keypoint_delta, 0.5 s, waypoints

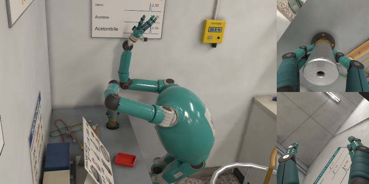R 91 316 1804, 52 -84 -13, 49 17 86, 126, tips 0 -75 146, 12 74 147, -12 74 147. L -101 972 1683, 1 100 2, -57 2 -82, 42, tips 0 30 145, 12 -30 147, -12 -29 147. Base. Camera 1872, 3 42 91, 100 -8 0

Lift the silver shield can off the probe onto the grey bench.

R500500500t500500500i500500500m500500500 L500484500521500506479501494t500477493i500517495m500518495
